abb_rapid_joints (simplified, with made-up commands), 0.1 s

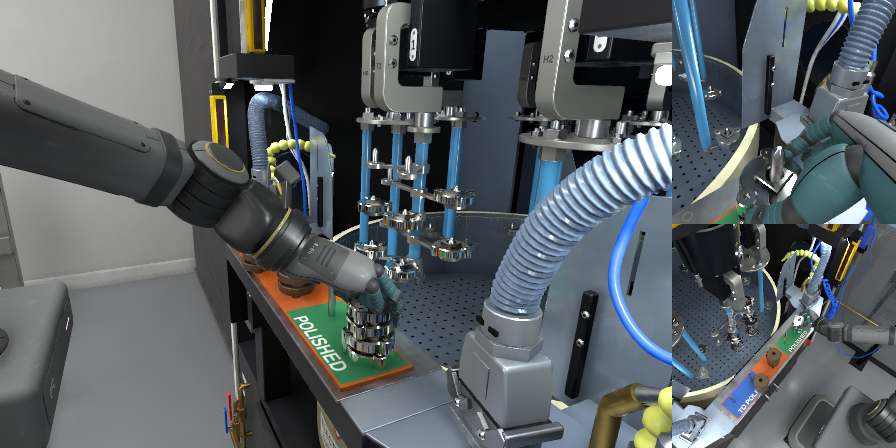R joints 98 54 85 127 60 -39 -47, 505 -177 943, 55 29 -79, 47 -88 0, 32, tips 13 9 105, 13 68 105, 5 38 53. Torso joints 523. Base. Camera 283 -549 1163, 41 86 -29, 90 -43 1
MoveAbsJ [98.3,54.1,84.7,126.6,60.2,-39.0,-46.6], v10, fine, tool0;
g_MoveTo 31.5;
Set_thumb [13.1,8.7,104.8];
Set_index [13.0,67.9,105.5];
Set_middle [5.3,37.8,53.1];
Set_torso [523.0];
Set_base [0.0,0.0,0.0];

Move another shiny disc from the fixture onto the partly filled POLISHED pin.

MoveAbsJ [98.6,53.5,85.3,126.5,61.6,-38.9,-47.3], v30, fine, tool0;
g_MoveTo 32.0;
Set_thumb [13.1,7.7,104.8];
Set_index [13.0,68.9,105.5];
Set_middle [5.4,37.3,53.3];
